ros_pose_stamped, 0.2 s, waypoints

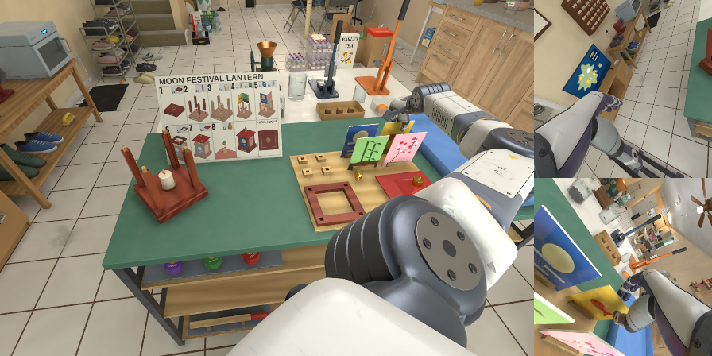R 177 -956 140, -15 -38 -91, 73 -67 16, 26, tips 15 26 124, 24 67 125, 6 68 125, -10 40 66, -21 39 59. L 594 52 274, 0 0 -100, -100 0 0, 96, tips 15 12 123, 21 -106 124, 4 -106 125, -13 -107 122, -28 -104 102. Base. Head -54 44. Camera 98 -67 622, 42 -58 -69, -81 -58 0
right_pose: {position: {x: 0.1774, y: -0.9560, z: 0.1397}, orientation: {x: 0.901, y: 0.380, z: -0.145, w: 0.150}}
right_gripper: {position: 0.0262}
right_thumb: {thumb_x: 0.0150, thumb_y: 0.0263, thumb_z: 0.1239}
right_index: {index_x: 0.0237, index_y: 0.0674, index_z: 0.1250}
right_middle: {middle_x: 0.0063, middle_y: 0.0675, middle_z: 0.1250}
right_ring: {ring_x: -0.0100, ring_y: 0.0400, ring_z: 0.0659}
right_little: {little_x: -0.0215, little_y: 0.0387, little_z: 0.0592}
left_pose: {position: {x: 0.5939, y: 0.0522, z: 0.2737}, orientation: {x: 0.708, y: -0.707, z: 0.000, w: 0.000}}
left_gripper: {position: 0.0960}
left_thumb: {thumb_x: 0.0150, thumb_y: 0.0120, thumb_z: 0.1231}
left_index: {index_x: 0.0211, index_y: -0.1056, index_z: 0.1242}
left_middle: {middle_x: 0.0040, middle_y: -0.1062, middle_z: 0.1253}
left_ring: {ring_x: -0.0126, ring_y: -0.1069, ring_z: 0.1215}
left_little: {little_x: -0.0281, little_y: -0.1044, little_z: 0.1022}
base: {forward: 0.0000, left: 0.0000, turn_left: 0.000}
head: {pan: -0.947, tilt: 0.768}

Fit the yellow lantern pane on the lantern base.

right_pose: {position: {x: 0.1779, y: -0.9558, z: 0.1299}, orientation: {x: 0.901, y: 0.380, z: -0.144, w: 0.150}}
right_gripper: {position: 0.0260}
right_thumb: {thumb_x: 0.0152, thumb_y: 0.0262, thumb_z: 0.1239}
right_index: {index_x: 0.0240, index_y: 0.0670, index_z: 0.1255}
right_middle: {middle_x: 0.0063, middle_y: 0.0679, middle_z: 0.1249}
right_little: {little_x: -0.0206, little_y: 0.0388, little_z: 0.0585}
left_pose: {position: {x: 0.5938, y: 0.0522, z: 0.2737}, orientation: {x: 0.708, y: -0.707, z: 0.000, w: 0.000}}
base: {forward: 0.0000, left: 0.0001, turn_left: 0.000}
